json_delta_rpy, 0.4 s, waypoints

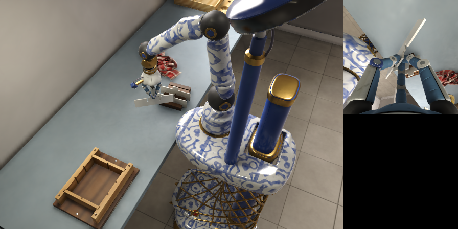R 370 24 177, -3 -2 -100, 59 -81 -1, 0, tips 0 -9 146, 5 5 146, -5 5 146. Base. Camera -184 900 1232, 30 -58 -76, -89 -46 -1

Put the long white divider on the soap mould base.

{"arm": {"position": {"x": 11.4, "y": 152.1, "z": -0.7}, "rotation": {"roll": 1.6, "pitch": 1.1, "yaw": 22.0}, "grip": 0.24, "thumb": {"thumb_x": 0.0, "thumb_y": 26.8, "thumb_z": -18.4}, "index": {"index_x": -30.6, "index_y": -19.2, "index_z": -29.0}, "middle": {"middle_x": 29.8, "middle_y": -19.0, "middle_z": -29.2}}, "base": {"forward": 0.0, "left": 0.1, "turn_left": 0.0}}
